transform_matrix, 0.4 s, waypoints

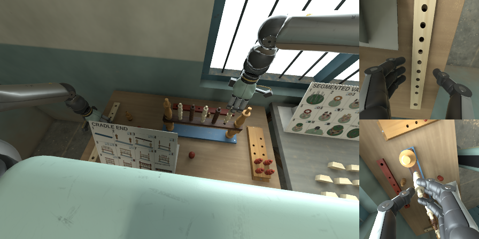R 502 -179 1042, -12 2 -99, -96 26 12, 18, tips 0 -17 145, 23 3 142, 0 18 147, -23 3 142. L 443 535 787, 0 -4 -100, -1 100 -4, 58, tips 0 39 145, 23 -37 146, 0 -37 147, -23 -36 147. Base. Head 8 60. Camera 122 11 1543, 49 7 -87, 14 -99 0
right matrix: -0.262 -0.958 -0.117 0.502 -0.965 0.262 0.022 -0.179 0.010 0.119 -0.993 1.042; gripper: 0.018; thumb: 0.000 -0.017 0.145; index: 0.023 0.003 0.142; middle: 0.000 0.018 0.147; ring: -0.023 0.003 0.142
left matrix: -1.000 -0.010 0.003 0.443 -0.010 0.999 -0.040 0.535 -0.002 -0.040 -0.999 0.787; gripper: 0.058; thumb: 0.000 0.039 0.145; index: 0.023 -0.037 0.146; middle: 0.000 -0.037 0.147; ring: -0.023 -0.036 0.147
base: 0.000 0.000 0.000
head: 0.136 1.048

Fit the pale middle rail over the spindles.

right matrix: -0.262 -0.958 -0.115 0.501 -0.965 0.262 0.021 -0.180 0.010 0.116 -0.993 1.035; gripper: 0.003; thumb: 0.000 -0.011 0.143; index: 0.023 0.004 0.143; middle: 0.000 0.011 0.144; ring: -0.023 0.004 0.142
left matrix: -1.000 -0.010 0.003 0.442 -0.010 0.999 -0.040 0.536 -0.003 -0.040 -0.999 0.775; gripper: 0.059; ring: -0.023 -0.037 0.146
